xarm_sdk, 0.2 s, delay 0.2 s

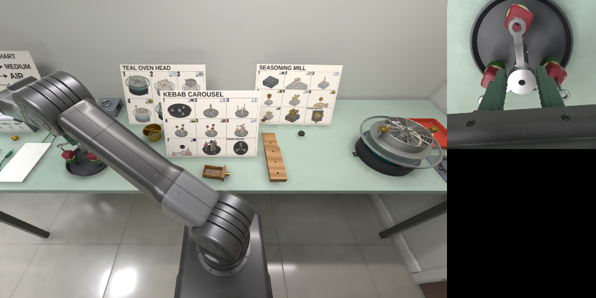R 443 617 1003, 0 0 -100, 88 48 0, 35. Base. Head 0 50. Camera -92 4 1577, 64 0 -77, 0 -100 0
arm.set_servo_cartesian([443.2, 617.3, 1003.0, 179.9, 0.1, 118.6])
arm.set_gripper_position(273)
base.move(0.0, 0.0, 0.0)
head.move(-0.1, 50.0)

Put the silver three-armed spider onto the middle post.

arm.set_servo_cartesian([443.0, 617.5, 993.4, 179.9, 0.1, 118.6])
arm.set_gripper_position(1)
base.move(-0.1, -0.1, 0.0)
